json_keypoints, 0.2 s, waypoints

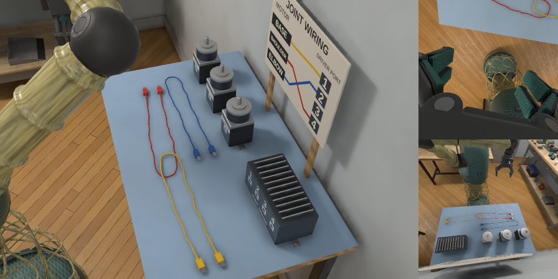R 511 117 390, 0 0 -100, -42 -91 0, 112. Camera 235 -963 1113, 39 54 -74, 82 -57 1
{"arm": {"points": [511.3, 116.8, 509.8, 538.7, 177.4, 390.1, 483.9, 57.4, 389.5]}}

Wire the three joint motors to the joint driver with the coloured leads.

{"arm": {"points": [511.9, 113.4, 510.7, 539.1, 173.0, 390.4, 483.6, 53.2, 390.9]}}
